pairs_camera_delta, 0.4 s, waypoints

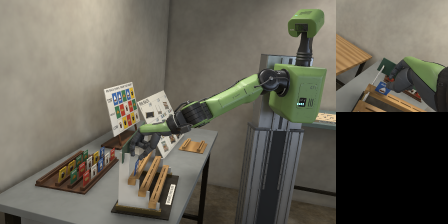R -92 140 960, -41 89 18, -90 -43 10, 0, tips 20 40 124, 21 67 126, 5 34 76, -9 33 67. Base. Camera 552, 7 -97 -23

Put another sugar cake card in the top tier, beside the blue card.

position x=+61 y=-62 z=-31 rotation rx=-2.2 ry=-2.2 rz=-2.7 thumb thumb_x=+0 thumb_y=+0 thumb_z=+0 index index_x=+0 index_y=+0 index_z=+0 middle middle_x=+0 middle_y=+0 middle_z=+1 ring ring_x=-1 ring_y=-1 ring_z=+0 | base forward=+0 left=+0 turn_left=+0.0
